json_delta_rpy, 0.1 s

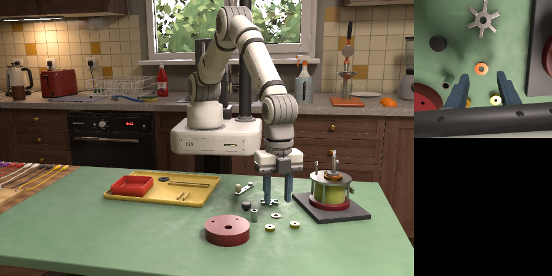R 636 284 52, 0 0 -100, -33 94 0, 42. Base. Camera 1568 271 438, -96 -17 -24, -17 99 -2

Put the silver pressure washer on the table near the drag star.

{"arm": {"position": {"x": -2.9, "y": 6.3, "z": 25.2}}}
